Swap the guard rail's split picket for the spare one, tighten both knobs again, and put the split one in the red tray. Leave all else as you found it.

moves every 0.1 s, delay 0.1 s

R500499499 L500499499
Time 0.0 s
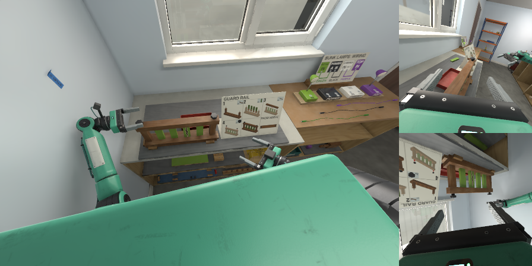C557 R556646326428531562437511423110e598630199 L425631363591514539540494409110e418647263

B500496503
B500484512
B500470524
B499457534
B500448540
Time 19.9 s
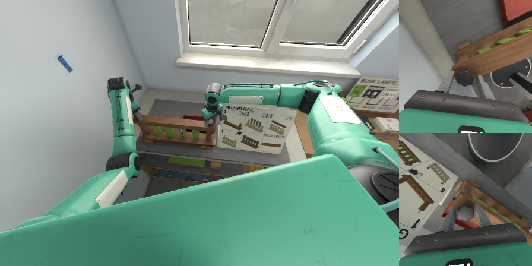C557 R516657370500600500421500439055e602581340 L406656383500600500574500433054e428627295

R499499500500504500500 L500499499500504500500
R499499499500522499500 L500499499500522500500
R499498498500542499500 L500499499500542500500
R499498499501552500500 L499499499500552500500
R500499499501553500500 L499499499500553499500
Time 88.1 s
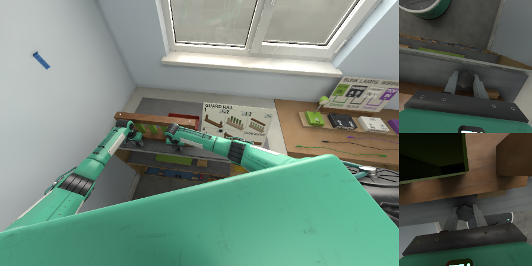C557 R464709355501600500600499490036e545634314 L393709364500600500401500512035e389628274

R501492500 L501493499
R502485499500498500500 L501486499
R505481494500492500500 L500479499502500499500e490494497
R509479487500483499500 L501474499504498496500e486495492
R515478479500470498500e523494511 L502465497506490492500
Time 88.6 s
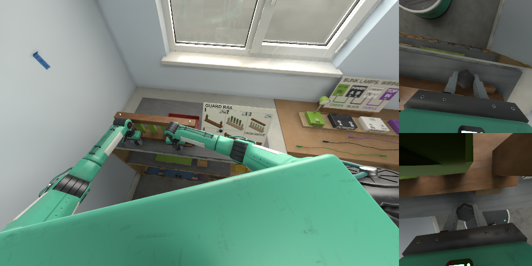C557 R465703353501600500600499499036e548634315 L393703364502600502401501512035e386627273

R520477472500459497500e528492514 L501457494508481489500
R522476472499455497500e528488515 L499452492507470487500
R522474475498453497500 L498450491504461485500
R519472483498453497500 L497452491501459484500
R516469492498453497500 L497454492499458484500
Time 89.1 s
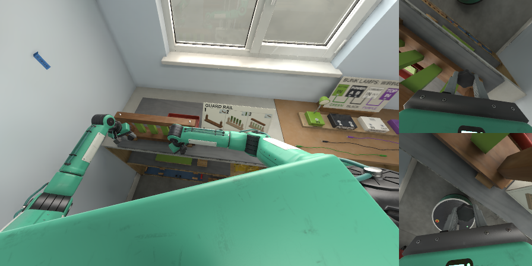C557 R475690341504600502571495570036e563629322 L392679361518597519410524464035e377627259

R512467503497454497500 L496456494495459486500
R509467511497453497500 L496457498492459487500
R505468517497453498500 L498460509491459489500
R504470520497453498500e501465525 L499465520489459490500
R504471520496453499500 L498474529487459492500
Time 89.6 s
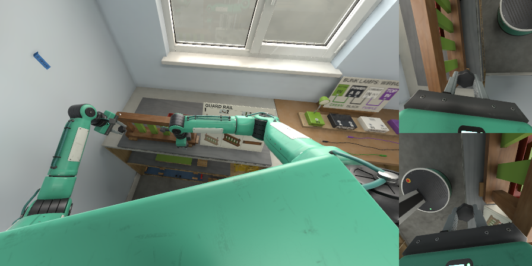C557 R479673345507600503491498600036e568615335 L390656362524594525469532411035e377629257

R503471521496453499500 L497482536486459495500
R503470521497453499500 L494484538486458498500
R504470520497453500500 L490482537486458500500e518473552
R505470519497454501500 L482476532485458504500
R505469520497454501500 L476474527485459507500
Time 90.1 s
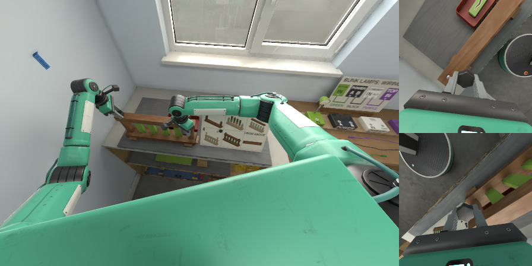C557 R481659355507600502422504563036e570597344 L387648379517597516538509408035e387621281

R505469521497454501500 L477488518488465508500
R506469521498454501500 L481504510491473508500
R507469522498455502500 L489507503495485505500
R508474524498456502500 L496502500498495502500
R507492520499462502500 L499500498500499501500
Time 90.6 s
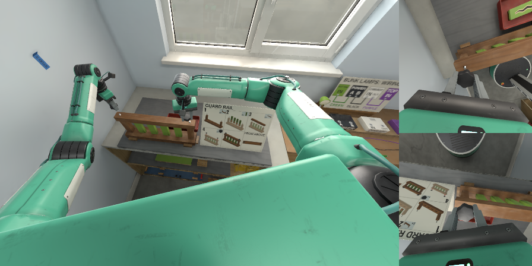C557 R484642369502600501404503473036e573583348 L376644388501600500582499443035e393607298

R506510514499469502500e502499500
R504512507500482501500e500501500
hold
hold
R500499498500500500500 L501498498
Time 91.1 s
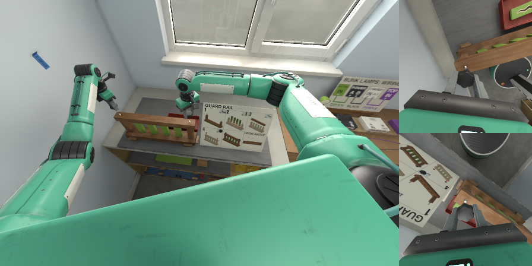C557 R486644374500600500420501440036e575580349 L376644388500600500582500443035e393607298

R501499499
R501499499
hold
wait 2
R500499498 L500499498
hold
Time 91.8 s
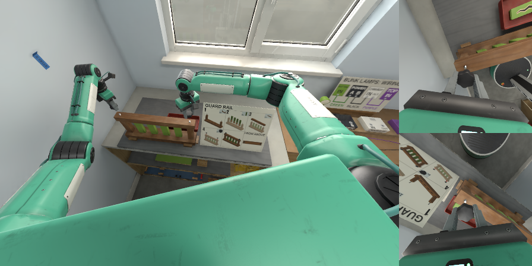C557 R486644374501600500420500440036e575580349 L376644388500600500582500443035e393607298

hold
hold
R501510500 L501510498
R501521501 L500521498
R501523500 L500524499
R500518500 L500517499
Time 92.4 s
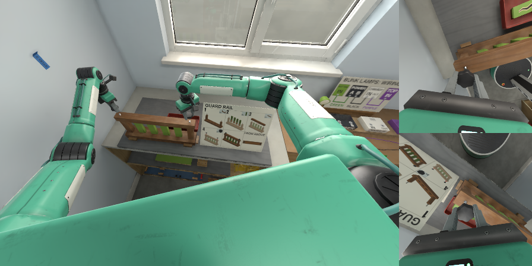C557 R485648375501600500420500440036e574582349 L376649388500600500582500443035e393609297

R501509499 L501508498
hold
hold
hold
R500500499 L502500500
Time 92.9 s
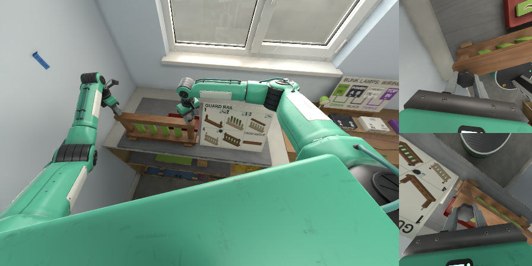C557 R486653375501600500420501440036e574585348 L375654388500600500582500443035e394610297

R500502499
R501503499 L502499500
R501503499
R501504499 L502500499
R501504499 L501503498
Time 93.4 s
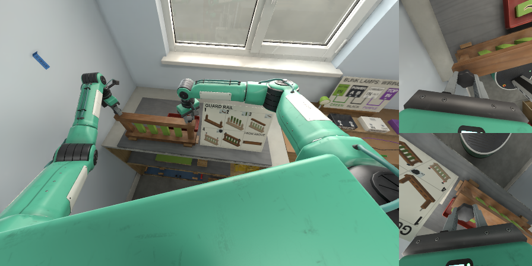C557 R486655375501600500420500440036e574585348 L376654388500600500582500443035e394610297

L501504498
L501504499
L501502499
hold
R500499499
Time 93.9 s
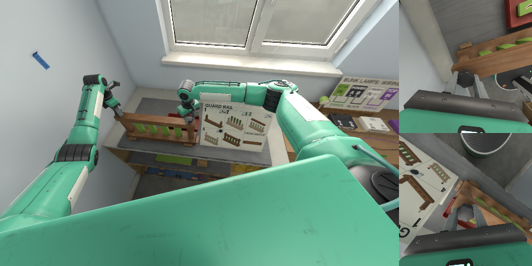C557 R486656375501600500420501440036e574586347 L376656388500600500582500443035e395610297

hold
R500499499500503501500 L501498499500504500500
R500499499500522501500 L501498499500522500500
R500499499500542500500 L501499499500542500500e492490502
R500499499500550500500 L501499499500550500500
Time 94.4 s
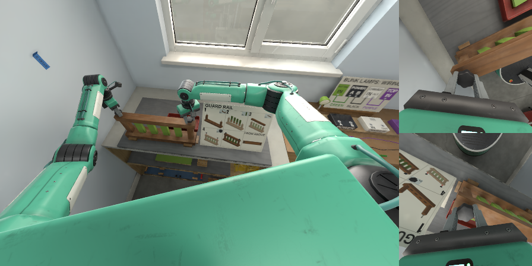C557 R486656375500600500409500459036e574587347 L376656388500600500567500426035e394610297

R500500499500552500500e498509497 L501499499500552500500
R501500500500553500500 L502499500500553500500
R501499500501552500500 L502499500500552500500
R501499499501553500500 L502499499500553500500
R501500499500552500500e497509497 L502499499500552500500
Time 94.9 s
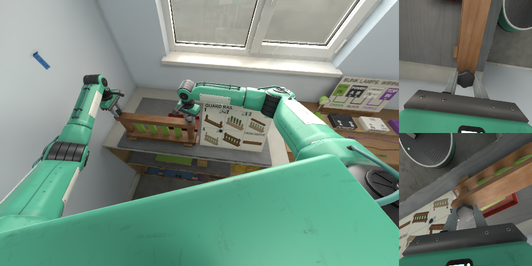C557 R486656375500600500411500545036e574592346 L376656389500600500485500401035e389607296

R501500499500552500500 L502499499500552500500
R501499499500552500500 L502499499500552500500
R501498499500552500500 L502499499500552500500
R501498499500552500500 L503499499500552500500
R501498499500552500500 L503499499500552500500
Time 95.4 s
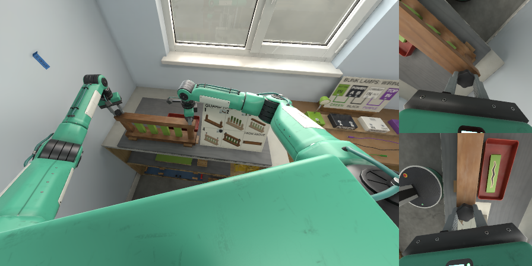C557 R486656375500600500488500599036e574598343 L376656389500600500409500458035e386604296

R501498499500552500500e495509496 L503499499500553500500
R501498499500552500500 L503499499500552500500
R501498499500552500500 L503499499500552500500
R501498499500553500500 L503500498500553500500e497491504
R500498499500552500500 L503500498500552500500
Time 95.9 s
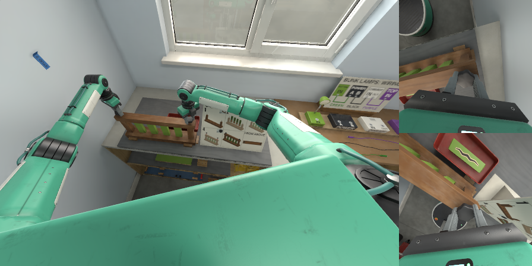C557 R486657375500600500582500557036e572605340 L376656389500600500421500561035e383601295

R500498499500552500500 L503500498500552500500
R500498499500551500500 L503500498500552500500
R500498499500552500500e492512493 L503500498500552500500
R500498499500552500500 L503500498499552500500
R500498499500551500500 L503500498499552500500
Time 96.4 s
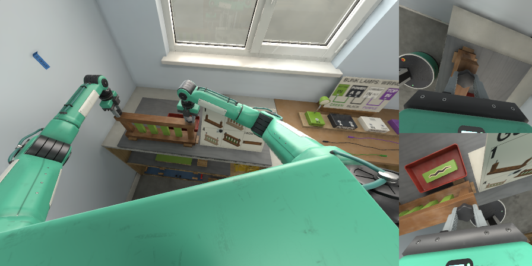C557 R486657375500600500593500463036e570613335 L376656389500600500507500600035e380597295

R500498499500552500500 L502500498500552500500
R500498499500553500500e489513490 L502500498500553500500
R500498499500549500500 L502500498499549500500
R500498499500530500500 L502500498499530500500
R500498499500510500500 L503500498500510500500
